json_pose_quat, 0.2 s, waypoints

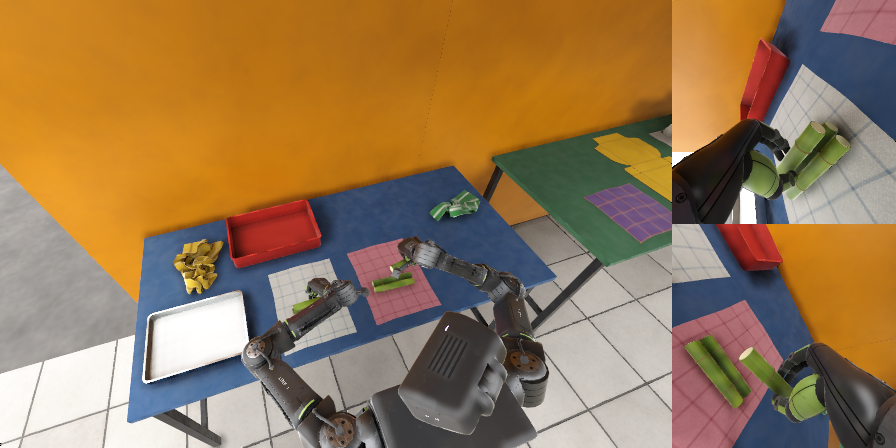R 520 -196 953, 7 -34 -94, 99 17 1, 21, tips 14 29 124, 23 65 125, 6 65 125, -10 43 56, -22 42 50. L 518 170 865, -1 47 -88, -100 -3 0, 21, tips 15 -28 124, 23 -64 125, 6 -64 125, -10 -43 56, -22 -42 51. Base. Camera -52 249 1909, 64 -19 -74, -30 -95 -2
{"right": {"position": [0.520, -0.196, 0.953], "rotation": [0.136, 0.634, 0.753, -0.110], "gripper": 0.021, "thumb": [0.014, 0.029, 0.124], "index": [0.023, 0.065, 0.125], "middle": [0.006, 0.065, 0.125], "ring": [-0.010, 0.043, 0.056], "little": [-0.022, 0.042, 0.050]}, "left": {"position": [0.518, 0.170, 0.865], "rotation": [0.169, -0.696, 0.676, 0.172], "gripper": 0.021, "thumb": [0.015, -0.028, 0.124], "index": [0.023, -0.064, 0.125], "middle": [0.006, -0.064, 0.125], "ring": [-0.010, -0.043, 0.056], "little": [-0.022, -0.042, 0.051]}, "base": [0.000, 0.000, 0.000]}

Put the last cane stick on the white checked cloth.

{"right": {"rotation": [0.137, 0.634, 0.753, -0.111], "gripper": 0.007, "thumb": [0.016, 0.053, 0.116], "index": [0.022, 0.053, 0.121], "middle": [0.005, 0.054, 0.120], "ring": [-0.010, 0.042, 0.056], "little": [-0.021, 0.041, 0.051]}, "left": {"position": [0.516, 0.170, 0.859], "rotation": [0.171, -0.703, 0.669, 0.171], "gripper": 0.006, "thumb": [0.018, -0.052, 0.116], "index": [0.021, -0.050, 0.121], "middle": [0.006, -0.053, 0.121], "little": [-0.021, -0.041, 0.051]}}
